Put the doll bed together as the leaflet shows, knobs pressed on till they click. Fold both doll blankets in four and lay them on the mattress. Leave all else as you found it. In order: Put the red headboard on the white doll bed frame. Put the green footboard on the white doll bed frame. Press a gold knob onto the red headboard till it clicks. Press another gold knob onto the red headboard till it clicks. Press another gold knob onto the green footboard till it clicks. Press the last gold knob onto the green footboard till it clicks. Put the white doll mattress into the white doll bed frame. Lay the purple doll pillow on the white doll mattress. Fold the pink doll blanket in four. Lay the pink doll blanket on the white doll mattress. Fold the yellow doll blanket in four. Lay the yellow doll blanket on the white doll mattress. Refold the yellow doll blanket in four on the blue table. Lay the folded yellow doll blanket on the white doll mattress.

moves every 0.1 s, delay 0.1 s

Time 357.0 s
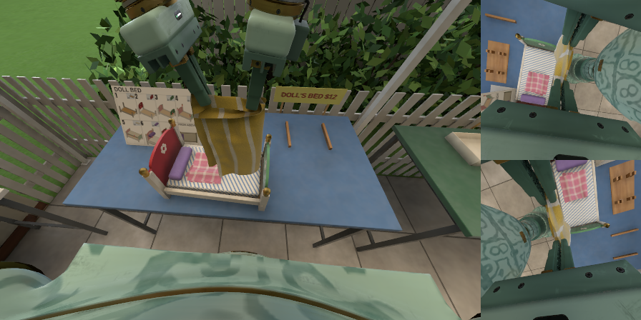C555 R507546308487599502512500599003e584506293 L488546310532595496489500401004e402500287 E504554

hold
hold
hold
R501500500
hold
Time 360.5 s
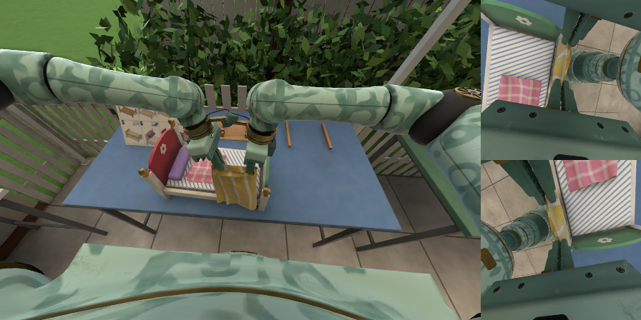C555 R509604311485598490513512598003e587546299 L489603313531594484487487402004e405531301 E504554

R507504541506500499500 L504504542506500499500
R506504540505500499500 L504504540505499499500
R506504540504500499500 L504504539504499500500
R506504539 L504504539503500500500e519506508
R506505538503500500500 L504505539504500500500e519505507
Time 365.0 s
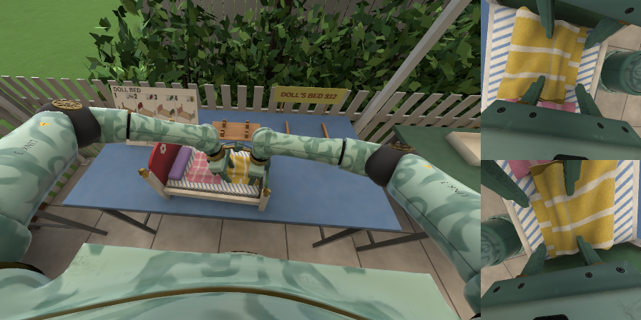C555 R513643328487599503514499599059e582572293 L493643330533594496486501401060e418557305 E504554

R500465499 L501465499
R500478500 L500478499
R500491500 L500492500
L500499500
hold
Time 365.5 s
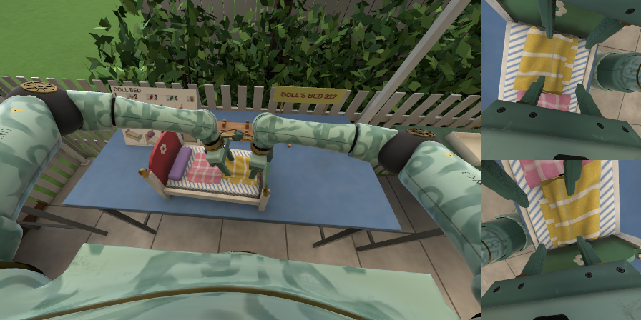C555 R513632327487599503514499599059e585564296 L493631330532594496486500401060e415548305 E504554

R500499500
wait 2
L500499500
R500502501500500500492 L500501501500500500491
R501512506 L501512506
R501523512500500500490 L502523512500499500500
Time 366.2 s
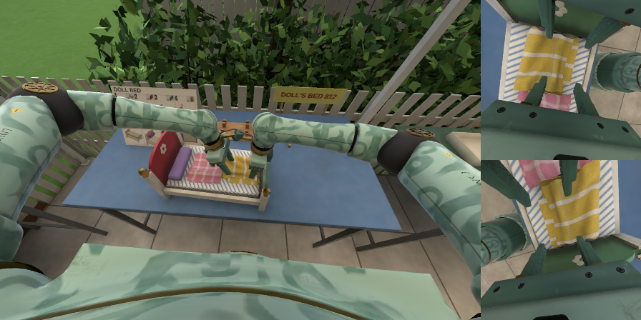C555 R513632328487599502514499599059e584564296 L493631330532594496486500401052e415548306 E504554

R502524515 L502524515
R502520516500500500500 L501520516
R503517515 L501517515
R502515514 L502515514
R502514511 L501514511
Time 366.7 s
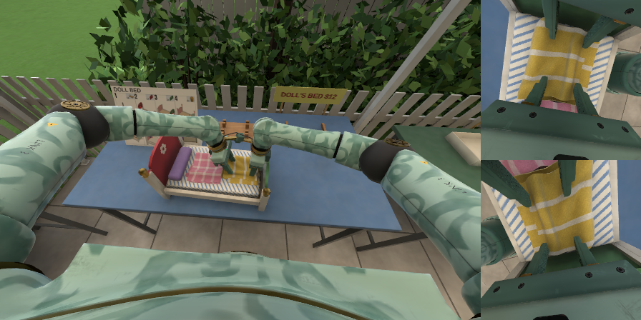C555 R515644337487599501514500599049e579571295 L494643339533594495487500401051e422558306 E504554

R500512506501500500508 L501512506500500500507e510506501
R500507500 L500507501e505501501
R500502497500500500508 L500502497501500500507
R500502496 L499502496
R500502495500500500508 L499502495500500501508
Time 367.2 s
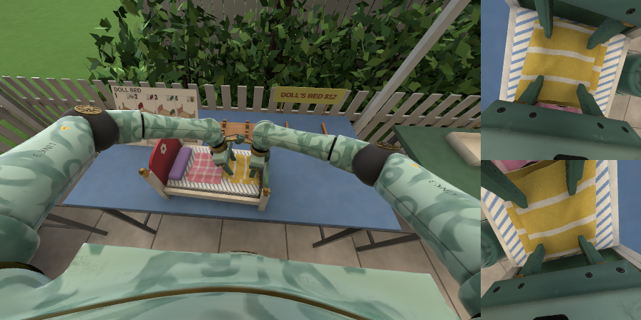C555 R515648339487599502514500599065e576573295 L495647341533594496487500401065e425560306 E504554

R500502494 L499501494
R500502494499500500508 L499501493499500500508
R499502493 L499501493
R499499494 L499499495
R500486496 L500485496
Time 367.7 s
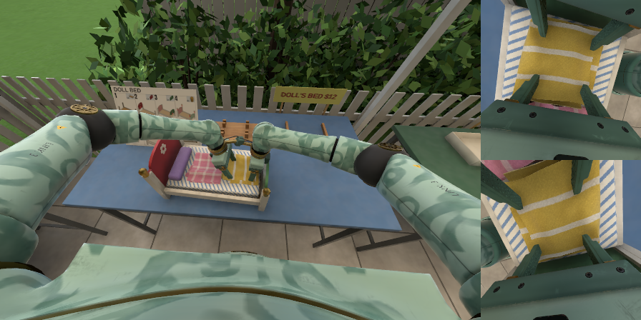C555 R514648336487599502513500599081e577573294 L494647338532594496487500401081e424560306 E504554

R500470498 L500470498
R500462499 L500462499
R500465499 L500465499500500500500
R500478499500500500500 L500478500
R500491500 L500491500
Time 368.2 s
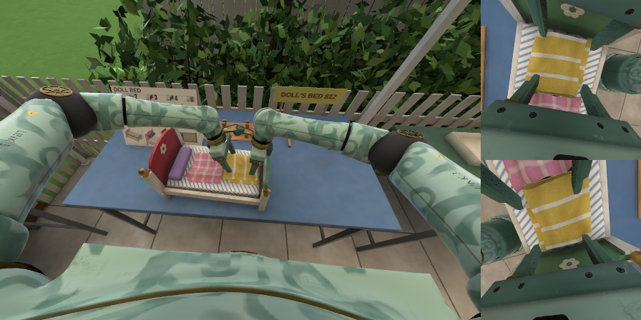C555 R514632335487599502513500599081e581566296 L494632338532595496487500401081e419551307 E504554

hold
hold
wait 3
L501500500
L502500500
L501500500
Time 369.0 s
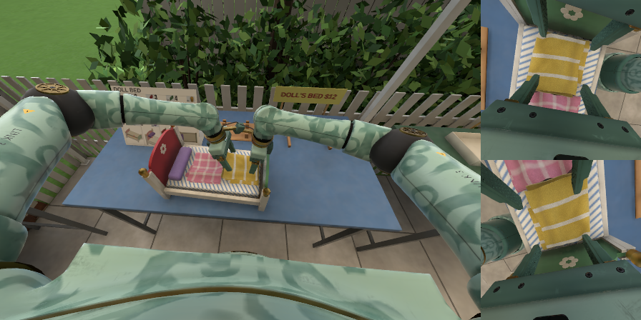C555 R514631335487599502514500599081e581565296 L494631338532595496487500401081e419550307 E504554

hold
hold
R512477493499507499497 L481488491499491503497
R524454487499514499495 L463476483498481505500
R529445484499516498500 L456471479497477506497e464463487
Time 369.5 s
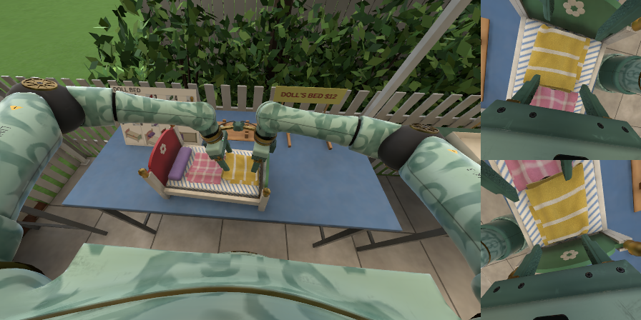C555 R518625333488599502521500598076e584562296 L489628335530595498496499400078e416547305 E504554

R529446483498516498497 L456472478496477507494
R530447484498517498500 L456472479496479507500
R532448483498518498500 L456472480497482506497
R536453480497518498500 L456472479497481506500
R542461476497517498495 L456472478496480506500
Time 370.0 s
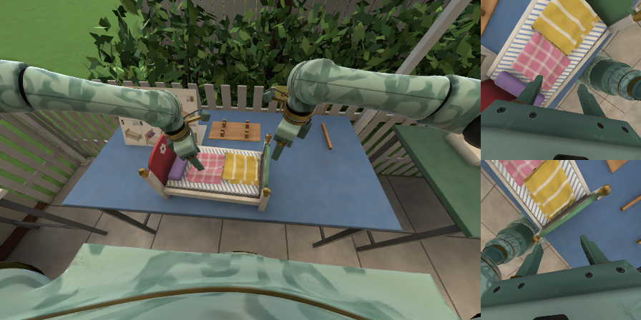C555 R534596325492600504550501586073e602541292 L465612324520598503536496407069e396530295 E504554

R549477473497517498500 L456472477496481506500e467489466
R554492470497517498500 L456472478497482506495e468494463
R556498469498516497500 L456472479497480507500e472498463
R556499469498515497495 L456473478496478507496e474503462
R556499469498515498500 L456472478496477507500e477507462
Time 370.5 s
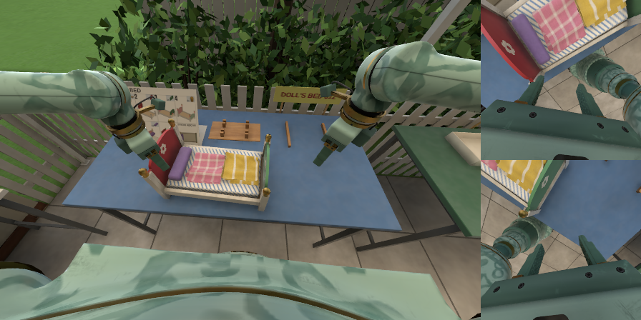C555 R562588310496600503574501567063e624532274 L441597313508600503568497427060e379524276 E504554

R556500468497517498497 L459474480496479507500e481507465
R556500468497517497500 L474484487497488505500e490505480
R553500471498516497500 L491494495498496503500
R533501482498510498500
R512501494
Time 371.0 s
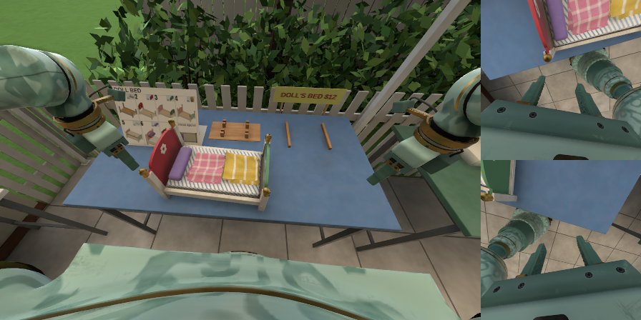C555 R590589295499600501591500542060e639535244 L428589306500600500584500446060e370528261 E504554

hold
hold
hold
hold
R501500499
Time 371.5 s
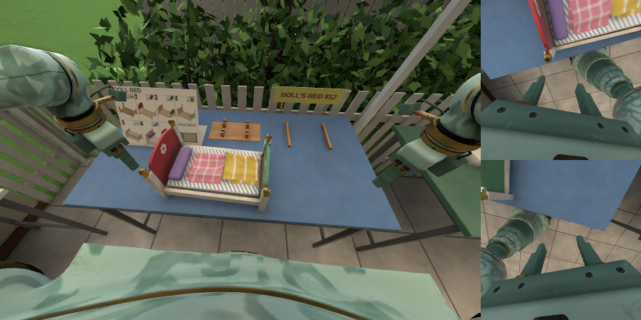C555 R592589294500600500591500542060e640535241 L428589306500600500584500446060e371528262 E504554

hold
hold
hold
hold
hold
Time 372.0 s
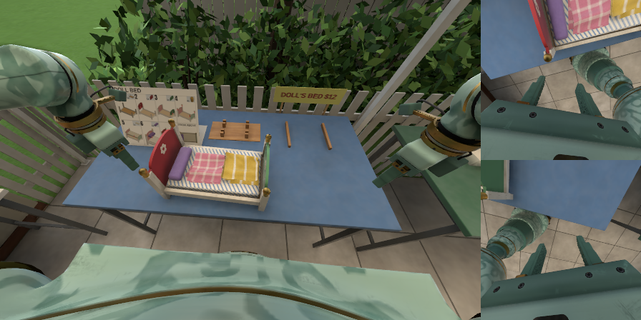C555 R592589294500600500591500542060e640535241 L428589306500600500584500446060e371528262 E504554

hold
hold
hold
hold
